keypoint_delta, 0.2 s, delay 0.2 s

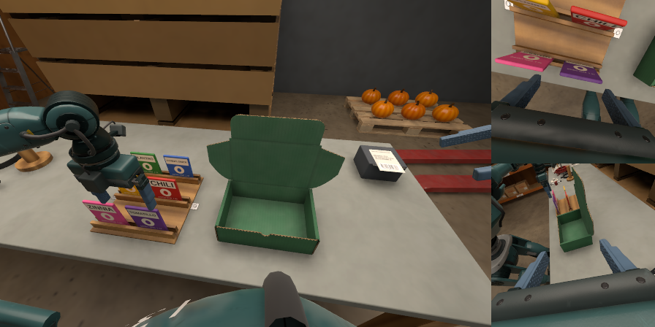R 390 213 264, -87 45 17, 22 4 98, 88. L -267 346 268, -1 100 -1, 99 1 -15, 106. Base. Head 9 41. Camera 492, 0 66 75, 100 0 0

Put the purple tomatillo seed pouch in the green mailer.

R500499500 L509506502500500502500501502 B500500500 E500500
